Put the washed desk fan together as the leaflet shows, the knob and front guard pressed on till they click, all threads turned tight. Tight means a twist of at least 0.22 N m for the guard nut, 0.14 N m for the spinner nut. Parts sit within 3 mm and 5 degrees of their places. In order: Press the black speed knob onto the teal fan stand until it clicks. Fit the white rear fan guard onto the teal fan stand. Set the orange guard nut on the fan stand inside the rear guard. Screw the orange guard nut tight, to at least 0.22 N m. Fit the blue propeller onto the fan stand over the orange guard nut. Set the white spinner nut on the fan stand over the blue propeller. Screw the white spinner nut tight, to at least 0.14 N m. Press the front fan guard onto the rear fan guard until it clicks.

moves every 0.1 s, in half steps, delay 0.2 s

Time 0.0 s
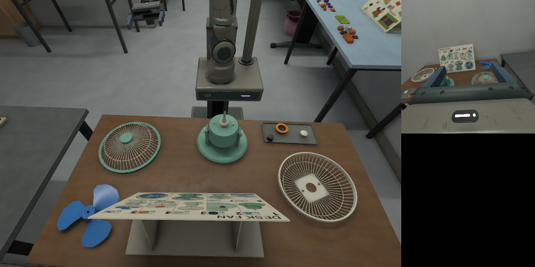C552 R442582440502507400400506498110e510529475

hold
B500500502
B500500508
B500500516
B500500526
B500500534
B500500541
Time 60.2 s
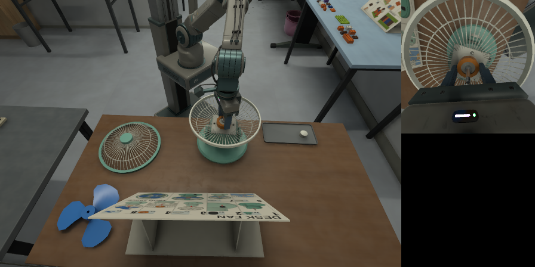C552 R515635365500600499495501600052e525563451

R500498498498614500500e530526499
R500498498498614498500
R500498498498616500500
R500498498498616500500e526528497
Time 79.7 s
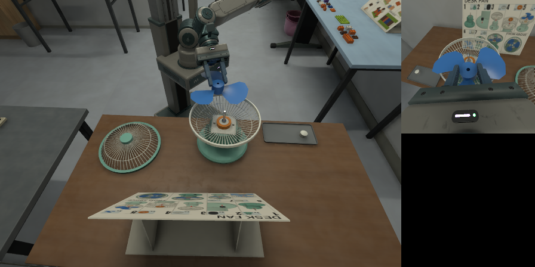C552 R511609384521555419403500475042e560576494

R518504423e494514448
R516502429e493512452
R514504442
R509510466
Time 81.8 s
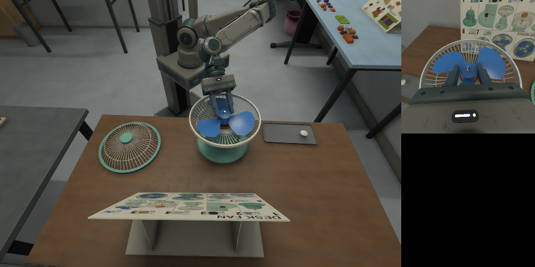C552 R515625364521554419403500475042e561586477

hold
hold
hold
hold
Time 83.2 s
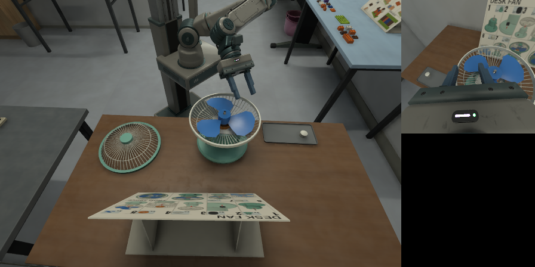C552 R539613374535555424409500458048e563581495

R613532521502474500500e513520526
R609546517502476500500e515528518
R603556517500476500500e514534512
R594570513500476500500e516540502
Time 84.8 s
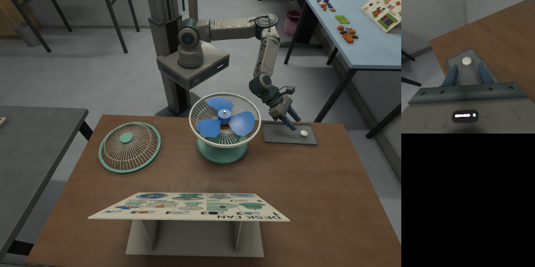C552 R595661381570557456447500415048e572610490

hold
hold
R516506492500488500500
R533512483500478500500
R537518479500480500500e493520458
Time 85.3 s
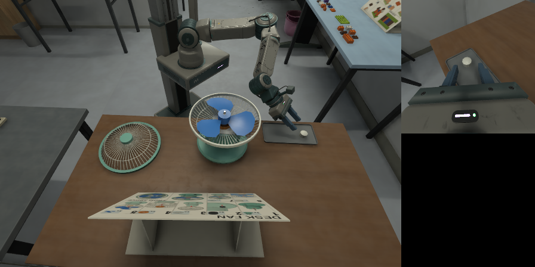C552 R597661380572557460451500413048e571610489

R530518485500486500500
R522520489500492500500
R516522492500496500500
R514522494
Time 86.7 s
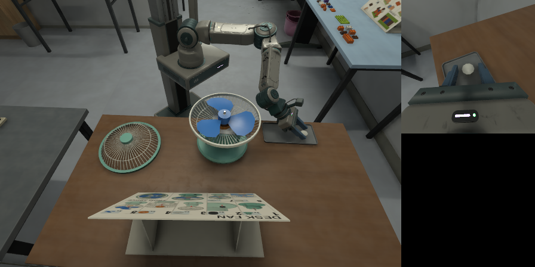C552 R605669375575557467460500409028e570616480

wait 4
R498470500500504500500e502492510
R496436498500508500500e503472520
R486410498500516500500e501448526
R472400495500522500500e499438532
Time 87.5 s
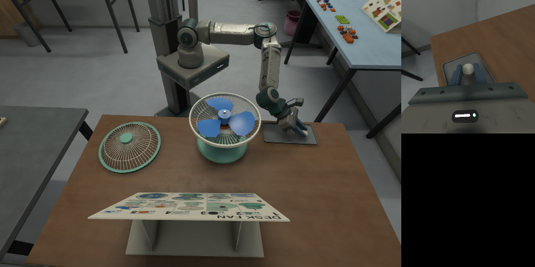C552 R604665375575557465458500409028e570613482

R458398495500524500500e497438534
R446404496500526500500e495444532
R434414496500526500500e493448528
R424420496500526500500e493456524
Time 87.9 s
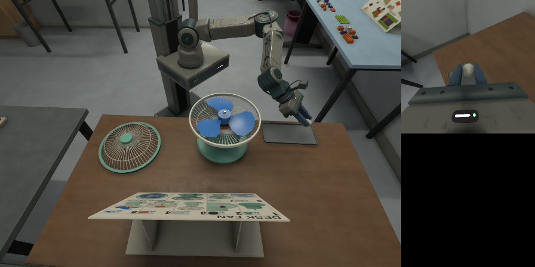C552 R597644375568557454445500417028e569601489

R414428497500524500500
R408436497500524500500
R404442497500526500500e488464512
R402448497500526500500e490472508
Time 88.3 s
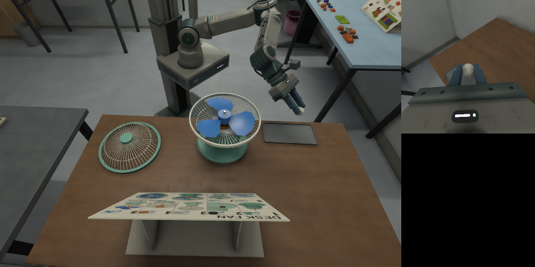C552 R578627374558557441429500430028e567591493

R398458497500526500500e490474504
R392462497500526500500e490476498
R390470499500526500500e490480494
R390476497500526500500e490484488
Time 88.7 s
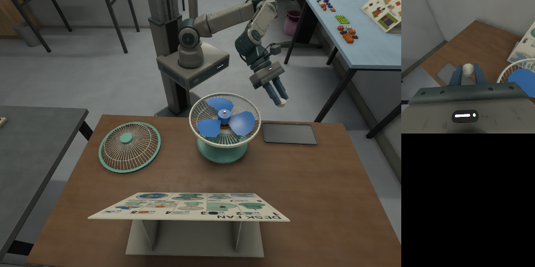C552 R560618373548557433418501442028e565585494

R388482497500526502500e489486482
R388486499500524502500e489488478
R388492499500524500500e491490474
R392500499500524500500e489492470
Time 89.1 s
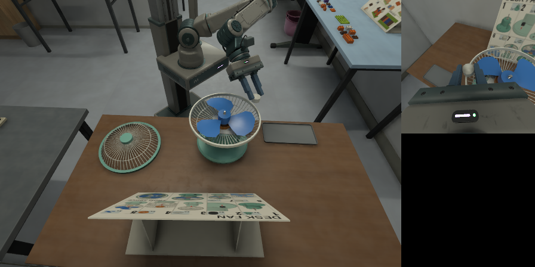C552 R536613373534557425409500458028e563582491

R412506499500520500500e491496472
R438510500500516500500e495502478
R466508499
hold
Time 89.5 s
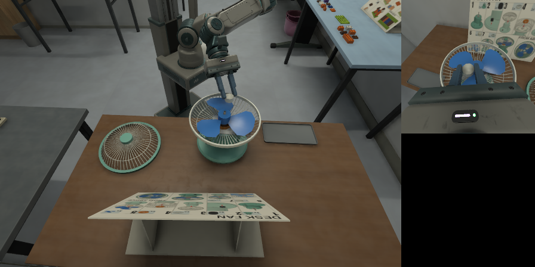C552 R515614373522557420403501474028e561581485

hold
hold
hold
hold
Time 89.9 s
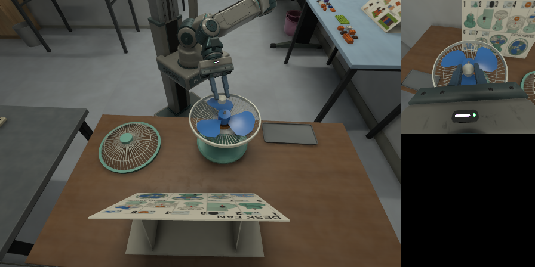C552 R513614373521557420403500475028e561581484

hold
R503500482
R509500464
R509502456
R509502462e495512472
R505506476
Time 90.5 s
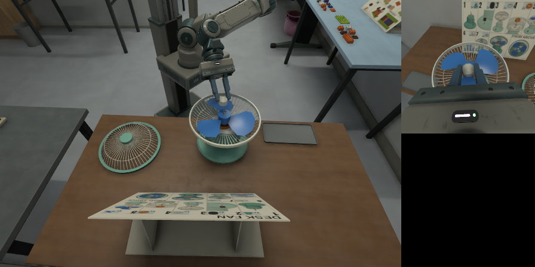C552 R514615368521557420403500475028e560581481

R504512492
R500514500
R498516500
R498516500
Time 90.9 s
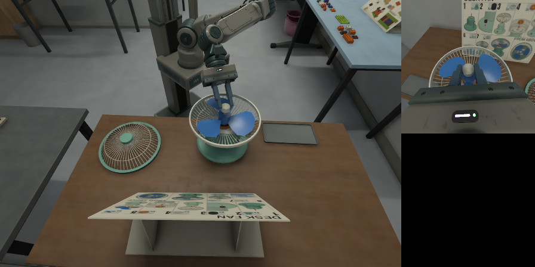C552 R515616364521557420403500475028e560583478

R500514500
hold
R500504500
hold
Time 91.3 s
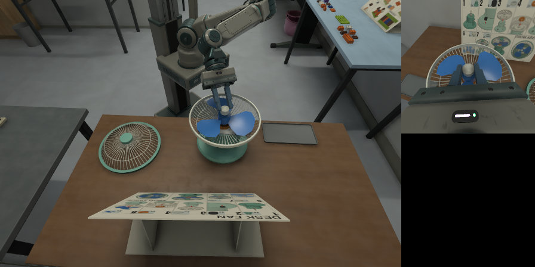C552 R515619364521556420403500475028e560584478

hold
R500502500500500500518
hold
hold
hold
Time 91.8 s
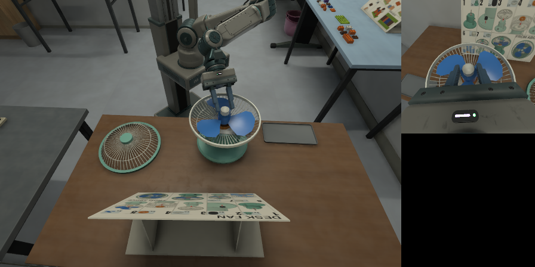C552 R515620364521556420403500475046e560585478

R500500500508500502500
R500504500522500505500
R500504500532500509500e483484479
R500506500538500509500
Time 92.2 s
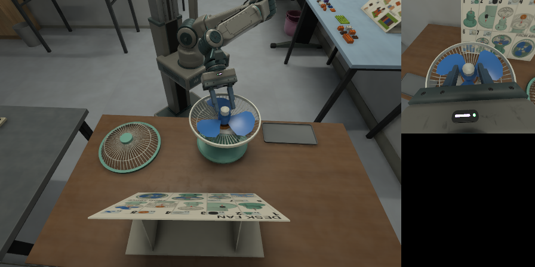C552 R515620364520562424403500475046e559583477

R500506500538500509500
R498504500538500509500
R500504502538500511500e479502459
R500504502538500511500
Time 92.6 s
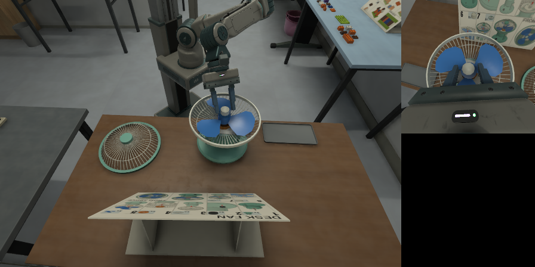C552 R515621364514584447403500475046e555580470

R498502502538500511500
R498500502536500509500
R500502502536500509500
R500502502538500509500e466512445
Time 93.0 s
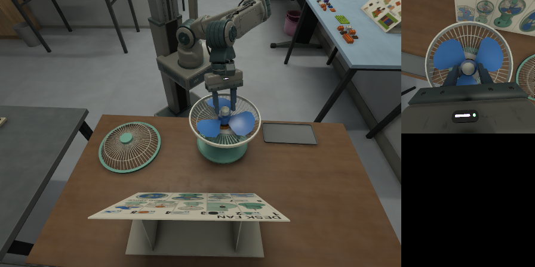C552 R515621364508594468403500475046e549580461

R498502502538500509500
R500502502536500509500
R500498502526500505500
R500498500512500502500
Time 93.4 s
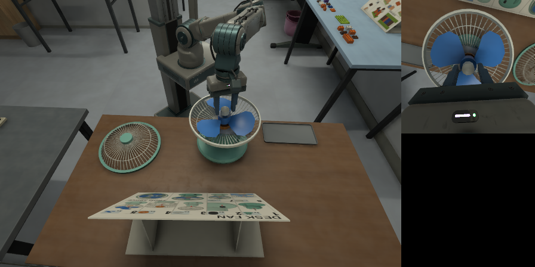C552 R515622365501600495403499475046e542583449

R500500500
hold
hold
hold
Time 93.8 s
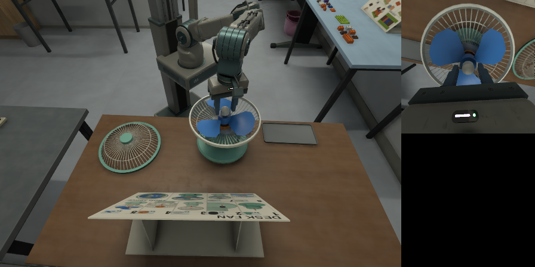C552 R515621365500600500403500475046e539583447

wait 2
R500500500500500500497
R498500500500492500500
R498500500500454500500
R500500500500414500500e496488504
R500498500500392500500
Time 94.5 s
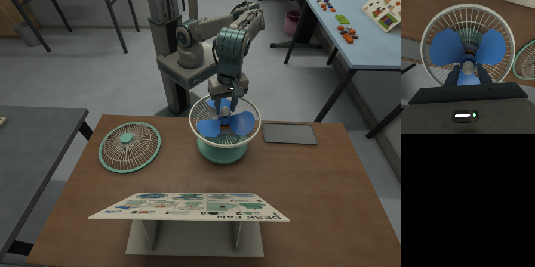C552 R515622365500600500405500470043e539582447

R500500500502388500500e492484504
R498498500502388500500
R500500500500388500500
R500500500500388500500e490480508
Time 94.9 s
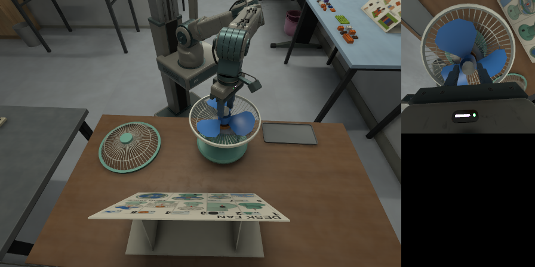C552 R515621365500600500462500408043e537578448

R500500500500390500500
R500500500502390500500
R500498500502388500500e486478504
R500500500500388500500
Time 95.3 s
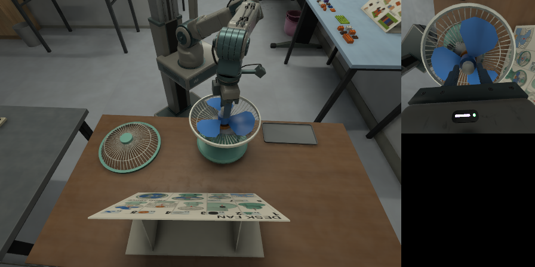C552 R515622365500600500530500405043e535573450

R500502500500390500500
R500500502502390500500e484480504
R500498500502388500500
R500500500502388500500
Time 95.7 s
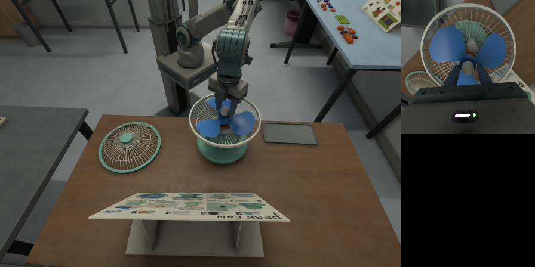C552 R515622365500600500590500456043e531569451

R498498500500388500500e482480505
R500500500500390500500
R502502500500390500500
R498500500502388500500e478480503
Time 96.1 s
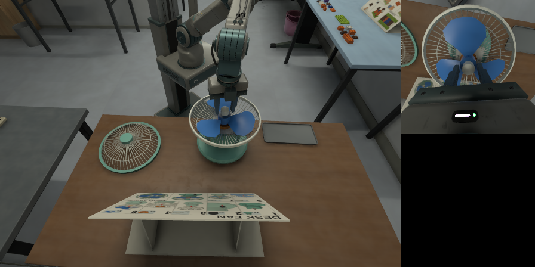C552 R515621365500600500594500535043e527565452

R498498500502388500500
R502500500502388500500
R500500500500390498500e478484503
R500500500500390498500
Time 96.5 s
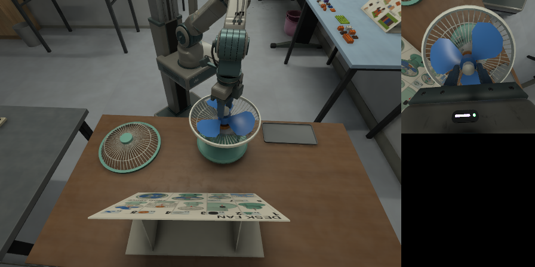C552 R515622365500600500539500592043e522560452

R500500500500390500500
R500500500500388500500e478486501
R500500500502388500500
R502502500502388500500
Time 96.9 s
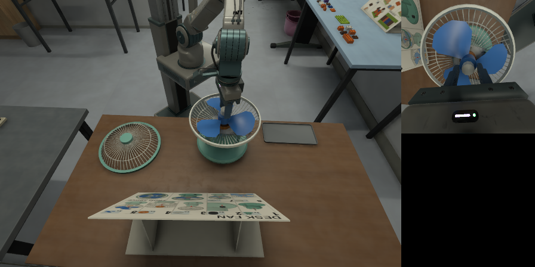C552 R515621365500600500461500592043e517557452

R498498500500396498500
R498498500500434500500
R500500500500474500500
Re508502500
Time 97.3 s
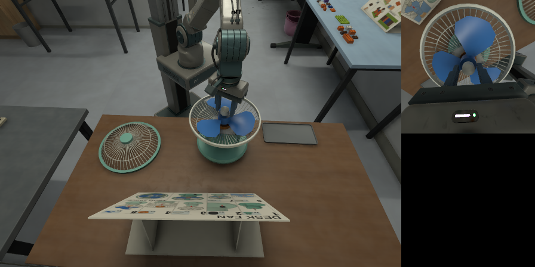C552 R515621365500600500408500540043e512555452

hold
hold
R500500500500502500483
hold
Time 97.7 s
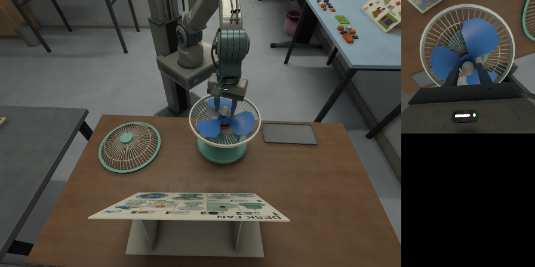C552 R515622365500600500407500535043e513555452

hold
hold
R500498500500508500500
R500498500500544500500
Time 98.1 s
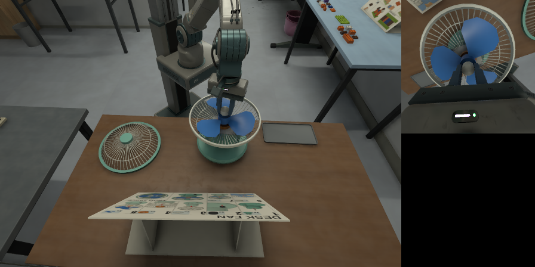C552 R515622365500600500407500536028e513555452

R500498500500586500500
R500498500498608502500
R500498500498612502500e528516503
R500498500498612500497
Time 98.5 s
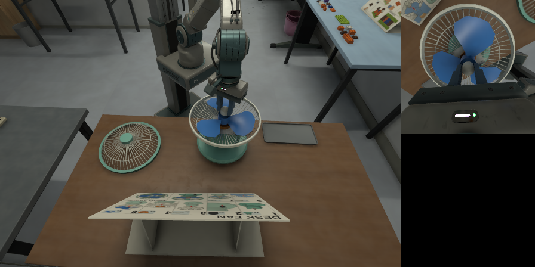C552 R515622365500600500429500570028e516556452

R500498500500610500500
R500498500500610500500e528516499
R500498500498612502500
R500498500498612502500
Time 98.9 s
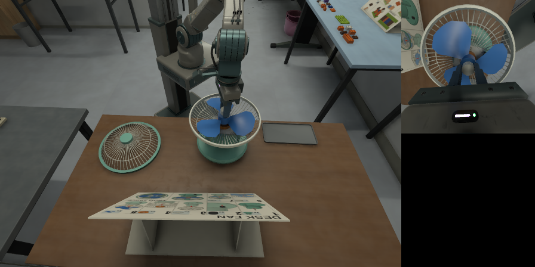C552 R515622365500600500502500600028e521560452

R500498500498612500500e522520497
R500498500498612500500
R500498500500612500500
R500498498498612500500e524522495
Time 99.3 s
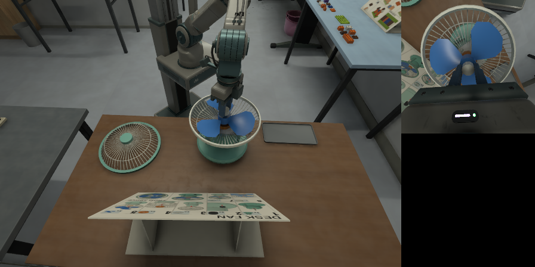C552 R515622365500600500574500568028e526564452

R500498498498612502500
R500498498498612502500
R500498498498612500500e520524495
R500498498498612500500
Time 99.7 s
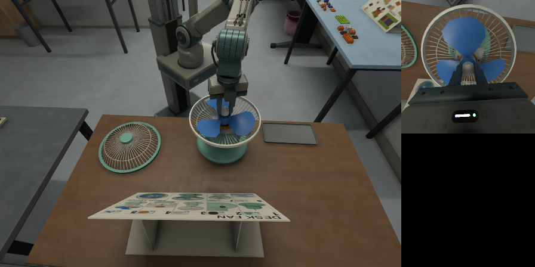C552 R515622365500600500600500493028e531568451

R500498498498612500500
R500498498498612502500e518526493
R500498500498612502500
R500498500498610500500
